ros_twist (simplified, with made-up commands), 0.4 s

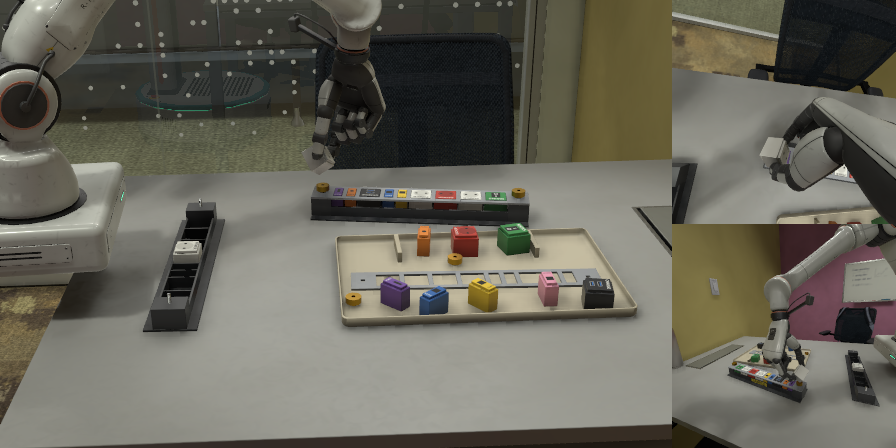R 555 287 118, -38 -35 -86, 41 77 -49, 23, tips 21 36 176, 21 95 178, 10 64 89, -14 61 79, -31 59 72. Base. Camera 420 -1419 741, 8 91 -41, 99 -10 -2

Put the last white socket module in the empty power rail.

twist: {linear: {x: -0.235, y: -0.014, z: 0.000}, angular: {x: -0.59, y: 0.15, z: -0.38}}
gripper: {position: 0.008}
thumb: {thumb_x: 0.000, thumb_y: 0.000, thumb_z: 0.000}
index: {index_x: 0.000, index_y: 0.000, index_z: 0.000}
middle: {middle_x: 0.000, middle_y: 0.000, middle_z: 0.000}
ring: {ring_x: 0.000, ring_y: 0.000, ring_z: 0.000}
little: {little_x: 0.000, little_y: 0.000, little_z: 0.000}
cmd_vel: {linear: {x: 0.000, y: 0.000}, angular: {z: 0.000}}
